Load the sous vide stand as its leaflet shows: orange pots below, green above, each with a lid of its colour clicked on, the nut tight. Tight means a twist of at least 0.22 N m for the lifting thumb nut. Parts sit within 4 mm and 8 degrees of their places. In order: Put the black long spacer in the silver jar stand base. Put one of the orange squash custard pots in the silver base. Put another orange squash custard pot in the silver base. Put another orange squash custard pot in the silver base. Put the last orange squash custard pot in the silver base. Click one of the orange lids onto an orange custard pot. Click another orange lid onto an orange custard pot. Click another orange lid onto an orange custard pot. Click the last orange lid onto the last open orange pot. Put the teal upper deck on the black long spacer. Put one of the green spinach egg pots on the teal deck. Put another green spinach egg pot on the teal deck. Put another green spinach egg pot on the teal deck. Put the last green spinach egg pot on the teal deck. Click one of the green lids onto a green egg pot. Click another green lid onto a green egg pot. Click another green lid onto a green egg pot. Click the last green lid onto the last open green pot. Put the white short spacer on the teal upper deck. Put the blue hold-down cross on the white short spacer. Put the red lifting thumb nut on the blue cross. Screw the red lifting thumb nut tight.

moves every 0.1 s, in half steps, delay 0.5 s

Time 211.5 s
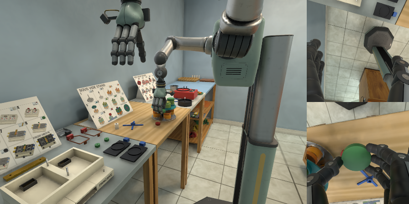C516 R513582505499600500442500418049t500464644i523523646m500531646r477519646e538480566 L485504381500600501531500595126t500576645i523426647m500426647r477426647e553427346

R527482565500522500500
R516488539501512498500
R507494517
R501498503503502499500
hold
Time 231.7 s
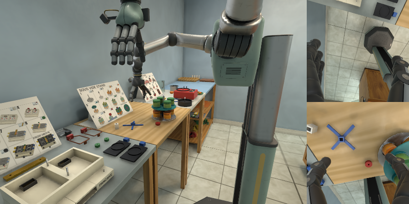C516 R473574531500600500563500577099t500440646i523603629m500556647r477603629e536475562 L484504381500600500531500595126t500576645i523426647m500426647r477426647e553427346

Rt500509500m500488500 B514531501
Rt500509500m500489500 B519540501
Rt500509500m500495500 B519540501
Rt500509500m500495500 B515531501
Rt500510500 B507516501
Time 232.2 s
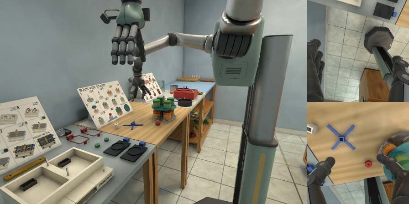C516 R473574531500600500563501577074t500449645i523603629m500540647r477603629e534475559 L484504381499600500531500595126t500576645i523426647m500426647r477426647e551427344

Rt500511500
Rt500501499m500497499
Rt500509498i500498502m500485496r500497502
Rt500502500i500499500m500500499r500500499
Rt500505500m500503501r500501499
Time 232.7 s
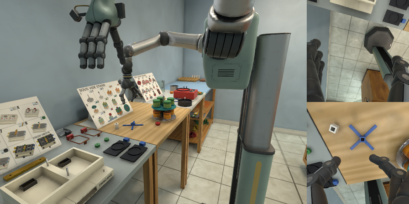C516 R456575513501600501563499578050t500460645i523603629m500528647r477603629e520475545 L467506362501600501530499595126t500576645i523426647m500426647r477426647e539427329

Ri500500499
R502498496t500503500i500504496r500501500
Ri500504496
hold
R505498503 L506496505
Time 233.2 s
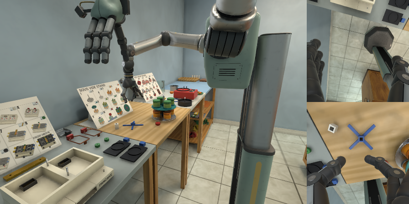C516 R460574516500600499563501578034t500469645i523601630m500520645r477601630e521475546 L471503366499600500530500595126t500576645i523426647m500426647r477426647e539427330

R493510496500506500500
R479528489500516500500
R464548482500530500500i500504496
R453566478500542500500
R447576476500548500500
